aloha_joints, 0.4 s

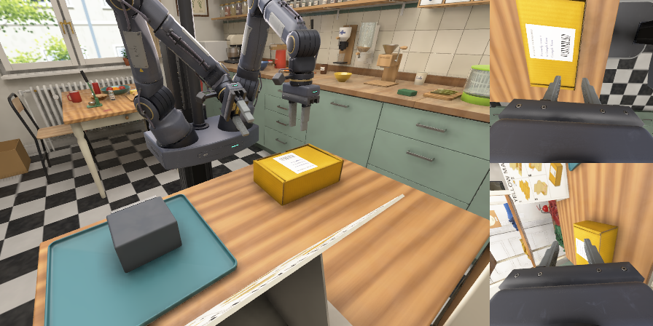R joints -30 24 22 134 77 -64 40, 420 -48 183, 86 -8 -50, -50 5 -87, 49. L joints -41 31 -30 91 -5 64 -78, 475 108 166, 4 0 -100, -100 9 -4, 41. Torso joints 513. Base. Camera 947 -424 419, -72 50 -49, 58 81 -2
[-0.724, 0.546, -0.520, 1.592, -0.095, 1.118, -1.363, 0.37, -0.520, 0.416, 0.384, 2.337, 1.339, -1.125, 0.691, 0.45, 0.513, 0.000, 0.000, 0.000]

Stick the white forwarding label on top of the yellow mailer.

[-0.707, 0.467, -0.538, 1.602, -0.127, 1.170, -1.405, 0.45, -0.520, 0.416, 0.383, 2.336, 1.339, -1.125, 0.691, 0.45, 0.513, 0.000, 0.000, 0.000]
